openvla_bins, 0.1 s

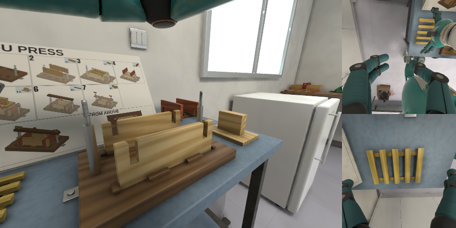R -277 94 149, 1 97 25, 60 20 -78, 126, tips 0 -100 128, 12 99 132, -12 99 131. L -358 -87 -38, 0 97 26, 81 -15 57, 44, tips 0 31 146, 12 -30 147, -12 -30 147. Base. Head -36 15. Camera 180, 0 -97 -26

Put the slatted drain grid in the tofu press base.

128 128 128 128 128 128 254 128 128 128 128 128 128 128 128 128 128 128 128 128 128 128 90 128 128 128 128 128 128 128 128 128 128 128 128 128 128
